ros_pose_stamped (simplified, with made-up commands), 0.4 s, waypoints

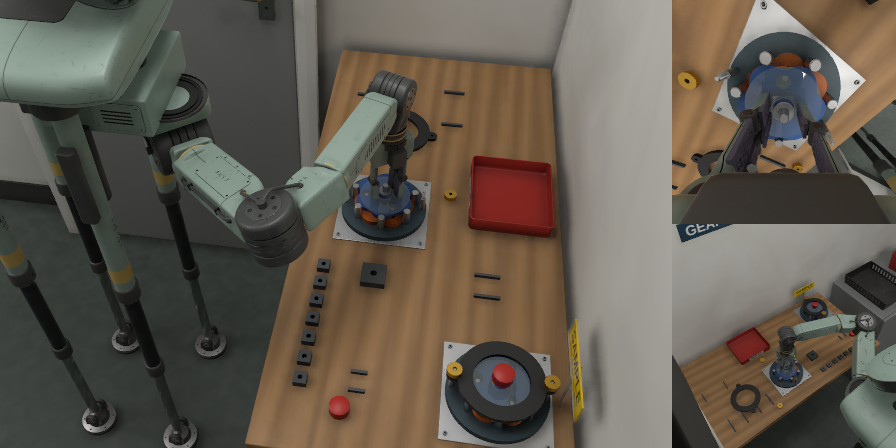R 615 69 70, 0 0 -100, -84 -54 0, 34. Base. Camera 666 -957 1140, -10 65 -76, 99 15 0
pose: {position: {x: 0.6152, y: 0.0692, z: 0.0702}, orientation: {x: -0.877, y: 0.480, z: 0.002, w: 0.000}}
gripper: {position: 0.0338}
base: {forward: 0.0000, left: 0.0000, turn_left: 0.000}

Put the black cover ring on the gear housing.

pose: {position: {x: 0.6151, y: 0.0697, z: 0.0832}, orientation: {x: -0.876, y: 0.482, z: 0.002, w: 0.000}}
gripper: {position: 0.0341}
base: {forward: -0.0001, left: -0.0002, turn_left: 0.000}
